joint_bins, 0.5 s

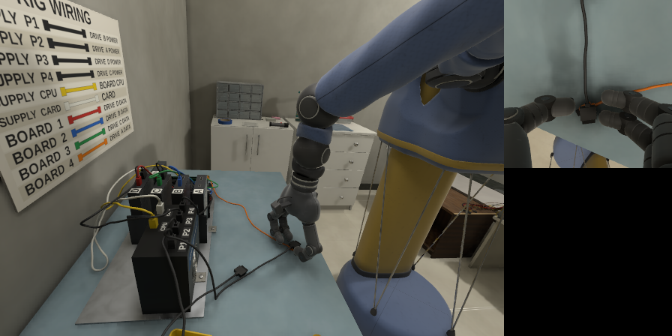R joints 111 23 118 120 49 -2 -74, 347 -742 814, 2 -3 -100, -89 -45 0, 32, tips 0 -28 159, 15 26 160, -15 26 160. Torso joints 685. Base. Camera 787 -902 1231, -91 9 -41, 7 100 7

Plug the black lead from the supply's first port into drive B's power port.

126 133 127 123 138 133 88 53 128 128 128 128 128 128 128 128 128 128 128 128 128
